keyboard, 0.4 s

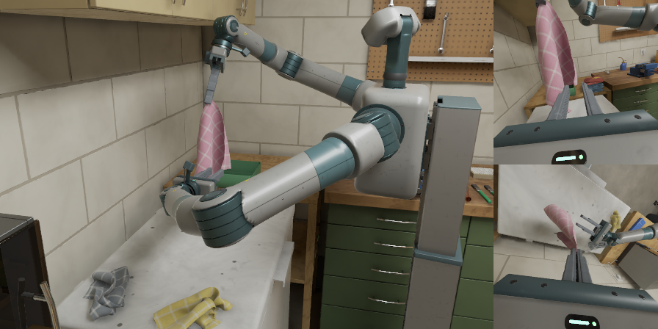R -128 211 1367, -23 91 -35, 5 -34 -94, 2. L -102 434 1273, 35 0 94, 94 0 -35, 31. Base. Camera 665, 0 30 95, 100 -1 0

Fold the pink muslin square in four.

R> x2 L> d6 r1 w24 e2
